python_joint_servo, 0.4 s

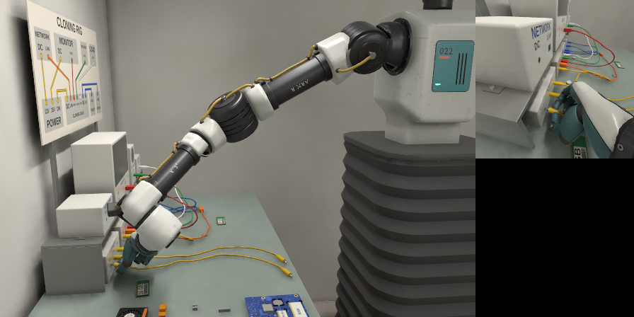R joints -20 62 46 -148 76 -11, 22 -758 23, -7 -57 -82, -100 6 5, 0, tips 15 36 106, 18 55 109, 7 45 62, -10 43 56, -22 42 51. Torso joints 444. Base. Camera 879 -542 470, -97 8 -21, 8 100 0
arm.servo_j([-0.350, 1.088, 0.796, -2.578, 1.334, -0.185])
arm.gripper.move(0.000)
arm.move_thumb(0.015, 0.036, 0.106)
arm.move_index(0.018, 0.055, 0.109)
arm.move_middle(0.007, 0.045, 0.062)
arm.move_ring(-0.010, 0.043, 0.056)
arm.move_little(-0.022, 0.042, 0.051)
torso.move(0.444)
base.move(0.000, 0.000, 0.000)

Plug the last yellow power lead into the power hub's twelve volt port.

arm.servo_j([-0.410, 1.105, 0.860, -2.541, 1.336, -0.154])
arm.move_thumb(0.017, 0.042, 0.103)
arm.move_index(0.021, 0.047, 0.105)
arm.move_little(-0.022, 0.042, 0.050)
